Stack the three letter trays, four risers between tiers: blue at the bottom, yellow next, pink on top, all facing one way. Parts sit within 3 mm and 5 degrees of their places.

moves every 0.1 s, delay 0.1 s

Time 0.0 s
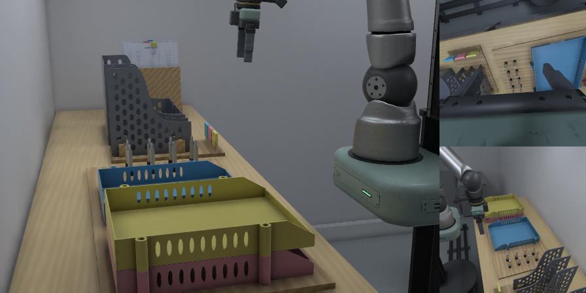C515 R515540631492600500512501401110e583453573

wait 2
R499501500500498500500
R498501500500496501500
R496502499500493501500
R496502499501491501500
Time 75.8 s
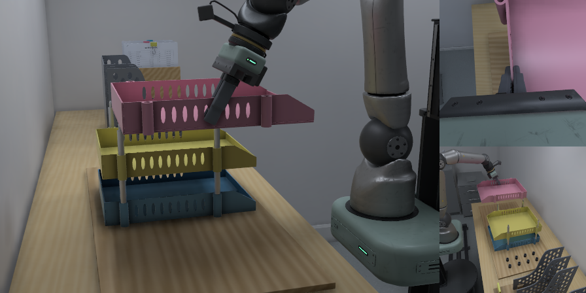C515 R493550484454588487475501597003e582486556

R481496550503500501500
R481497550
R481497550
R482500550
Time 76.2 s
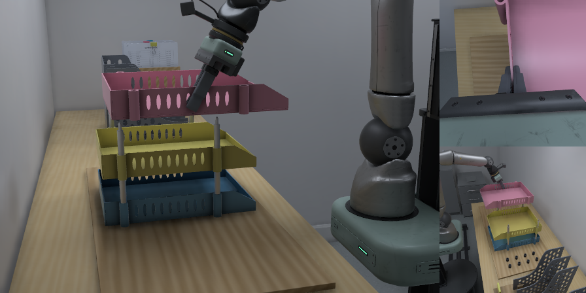C515 R485549503453588488474499597003e589485558

R482504549
R482508546
R484512541
R489512530
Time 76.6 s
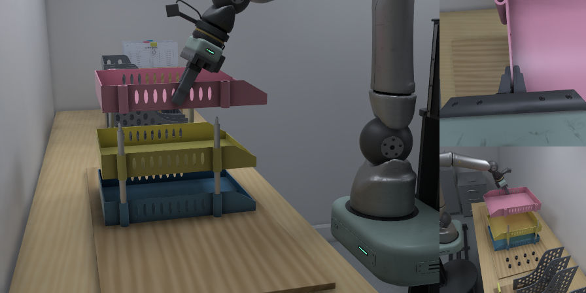C515 R476551526453588488474499597003e589485560

R494510518
R498505508
R500501503
hold
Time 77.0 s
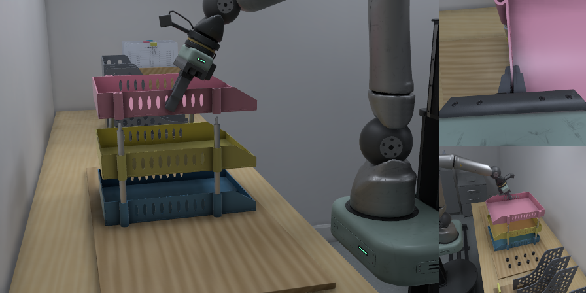C515 R473556535453588488475499597003e587485561

hold
R500503500
R500507500501499500500
R500509500
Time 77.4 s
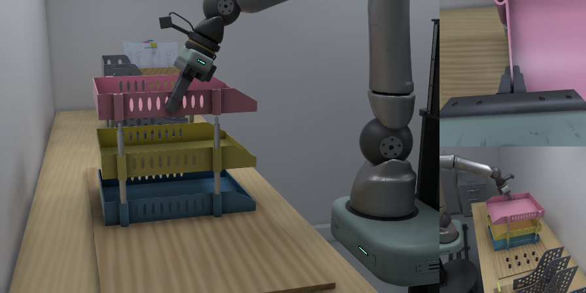C515 R473557535453588488474499597003e586485561

R500508500
R501508500
R501508500
R500504501
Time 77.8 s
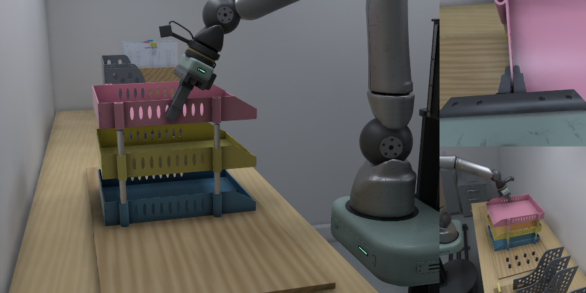C515 R473561535453588488474499597003e585485561

hold
hold
hold
hold
R500501500500500500531
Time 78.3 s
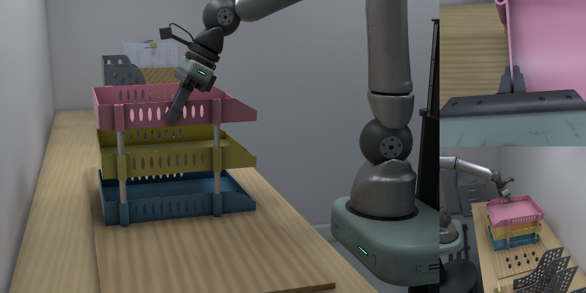C515 R473561535453588488474500597003e585485561

hold
hold
hold
R502496501
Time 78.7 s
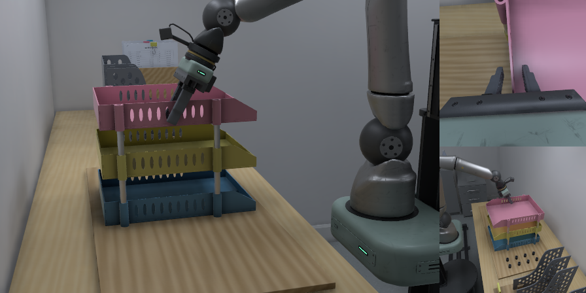C515 R473562535453588488474500597034e585485561

R505490502
R511481503
R516472504
R519465504500500501500
